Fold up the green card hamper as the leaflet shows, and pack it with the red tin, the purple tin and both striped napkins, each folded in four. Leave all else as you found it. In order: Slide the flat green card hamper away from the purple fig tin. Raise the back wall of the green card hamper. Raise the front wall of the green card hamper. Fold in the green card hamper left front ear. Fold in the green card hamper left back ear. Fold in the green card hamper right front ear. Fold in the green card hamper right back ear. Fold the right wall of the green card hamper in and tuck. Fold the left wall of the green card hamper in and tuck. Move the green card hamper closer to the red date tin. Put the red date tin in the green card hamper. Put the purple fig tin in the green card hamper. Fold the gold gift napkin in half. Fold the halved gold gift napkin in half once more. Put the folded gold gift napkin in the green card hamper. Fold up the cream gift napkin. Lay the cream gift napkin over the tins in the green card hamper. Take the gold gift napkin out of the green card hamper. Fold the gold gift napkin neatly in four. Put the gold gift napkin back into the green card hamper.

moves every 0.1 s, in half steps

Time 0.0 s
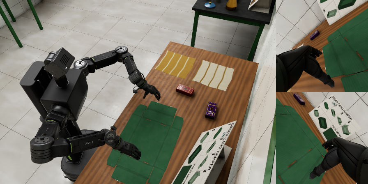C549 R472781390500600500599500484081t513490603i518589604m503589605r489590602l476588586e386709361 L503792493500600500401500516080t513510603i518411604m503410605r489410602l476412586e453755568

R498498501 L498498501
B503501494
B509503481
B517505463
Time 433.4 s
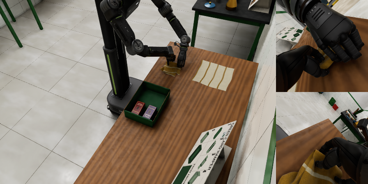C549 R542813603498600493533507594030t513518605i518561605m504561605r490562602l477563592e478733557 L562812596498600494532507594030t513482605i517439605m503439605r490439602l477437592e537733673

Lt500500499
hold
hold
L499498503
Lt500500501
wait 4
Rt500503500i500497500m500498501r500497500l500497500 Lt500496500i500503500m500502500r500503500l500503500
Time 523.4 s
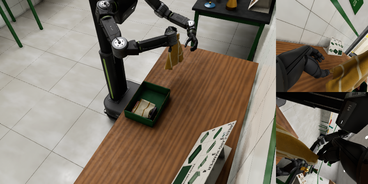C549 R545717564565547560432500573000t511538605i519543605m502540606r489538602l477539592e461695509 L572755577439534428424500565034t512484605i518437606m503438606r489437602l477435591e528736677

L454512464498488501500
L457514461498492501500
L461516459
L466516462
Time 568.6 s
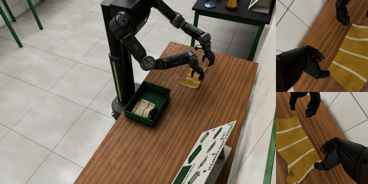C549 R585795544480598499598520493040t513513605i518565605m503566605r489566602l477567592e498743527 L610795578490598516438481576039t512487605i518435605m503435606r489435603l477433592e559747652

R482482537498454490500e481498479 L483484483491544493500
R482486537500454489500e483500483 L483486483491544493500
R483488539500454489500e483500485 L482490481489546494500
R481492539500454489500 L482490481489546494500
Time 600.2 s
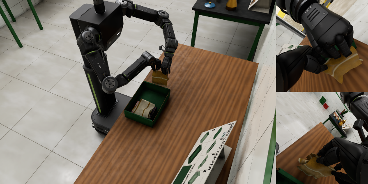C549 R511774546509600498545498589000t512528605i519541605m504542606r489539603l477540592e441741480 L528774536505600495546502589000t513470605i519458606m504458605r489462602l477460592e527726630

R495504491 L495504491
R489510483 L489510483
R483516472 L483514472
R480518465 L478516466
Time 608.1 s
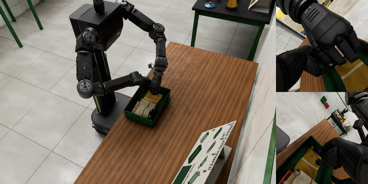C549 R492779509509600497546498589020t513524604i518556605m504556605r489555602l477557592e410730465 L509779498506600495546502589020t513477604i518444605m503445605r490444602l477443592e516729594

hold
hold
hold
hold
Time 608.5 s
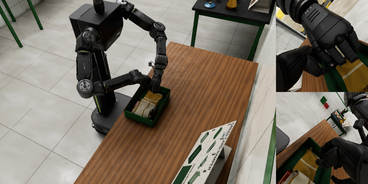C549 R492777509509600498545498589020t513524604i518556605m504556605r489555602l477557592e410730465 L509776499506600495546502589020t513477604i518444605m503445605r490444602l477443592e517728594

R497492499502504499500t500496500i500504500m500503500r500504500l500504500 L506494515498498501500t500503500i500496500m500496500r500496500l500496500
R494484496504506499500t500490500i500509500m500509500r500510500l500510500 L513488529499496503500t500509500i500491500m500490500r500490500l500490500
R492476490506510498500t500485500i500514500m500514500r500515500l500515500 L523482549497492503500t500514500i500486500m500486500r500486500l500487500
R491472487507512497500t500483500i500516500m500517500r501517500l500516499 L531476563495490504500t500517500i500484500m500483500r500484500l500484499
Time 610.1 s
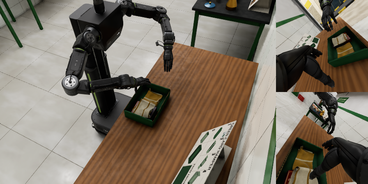C549 R488767497516598512575480563081t513489603i518589604m503590605r490590602l477585587e393719462 L531767544500598480507520598080t513511603i518414605m503411605r489410602l477414586e524727647

R497494493 L517494543497488503500
hold
R497498499
hold
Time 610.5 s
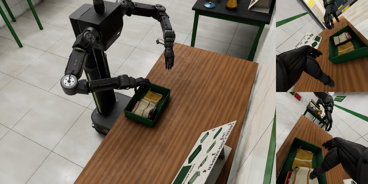C549 R488767496516598513577479560081t513489603i518589604m503590605r490590602l477585587e392718462 L533766548499598479503521598080t513511603i518414605m503411605r489410602l477414586e522726653

hold
hold
hold
B493500500
B481500500
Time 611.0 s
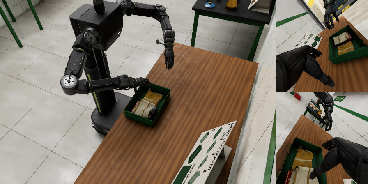C549 R488767496516598513577479560081t513489603i518589604m503590605r490590602l477585587e391718462 L532767548499598479503521598080t513511603i518414605m503411605r489410602l477414586e522726653

B466500500
B454500500
R490494506 B445500500
B440500500
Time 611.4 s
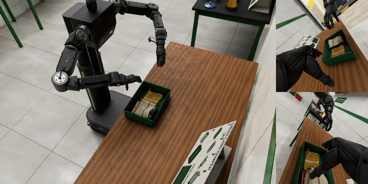C549 R471767505517598513577479560081t513489603i518589604m503590605r490590602l477585587e374718470 L515766557499598479503521598080t513511603i518414605m503411605r489410602l477414586e505726662

B439500500
B443500500
B450500500
B461500500
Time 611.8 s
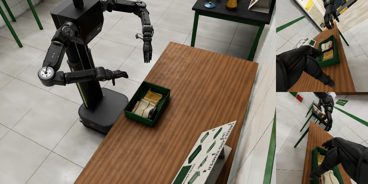C549 R449767516517598513577479560081t513489603i518589604m503590605r490590602l477585587e354719481 L494766568499598479503521598080t513511603i518414605m503411605r489410602l477414586e484726672

B474500500
hold
hold
hold
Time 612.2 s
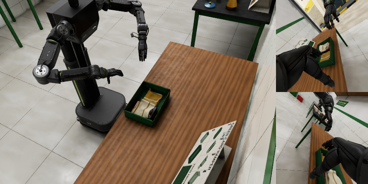C549 R443767519517598513577479560081t513489603i518589604m503590605r490590602l477585587e348719484 L488766571500598479503521598080t513511603i518414605m503411605r489410602l477414586e478726675

hold
hold
hold
hold
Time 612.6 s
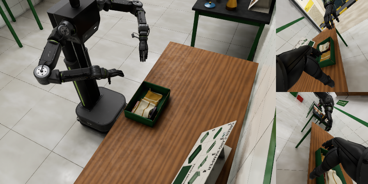C549 R444767518517598513577479560081t513489603i518589604m503590605r490590602l477585587e348718484 L488766570499598479503521598080t513511603i518414605m503411605r489410602l477414586e478726675

hold
hold
hold
hold
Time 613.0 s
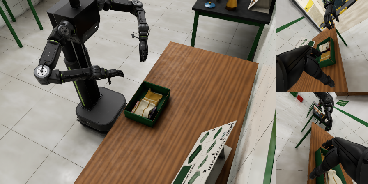C549 R444767518516598513577479560081t513489603i518589604m503590605r490590602l477585587e348718484 L489767570499598479503521598080t513511603i518414605m503411605r489410602l477414586e478726675

hold
hold
hold
hold
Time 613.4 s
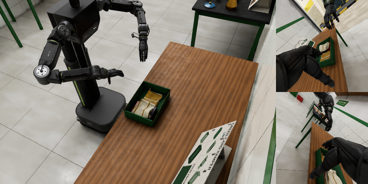C549 R444767518516598513577479560081t513489603i518589604m503590605r490590602l477585587e348718484 L489766570499598479503521598080t513511603i518414605m503411605r489410602l477414586e478726675

hold
hold
hold
hold
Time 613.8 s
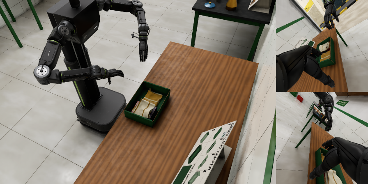C549 R444767518516598513577479560081t513489603i518589604m503590605r490590602l477585587e348718484 L489766570499598479503521598080t513511603i518414605m503411605r489410602l477414586e478726675

hold
hold
hold
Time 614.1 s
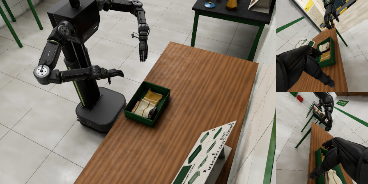C549 R444767518516598513577479560081t513489603i518589604m503590605r490590602l477585587e348718484 L489766570499598479503521598080t513511603i518414605m503411605r489410602l477414586e478726675

hold
hold
hold
hold
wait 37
done
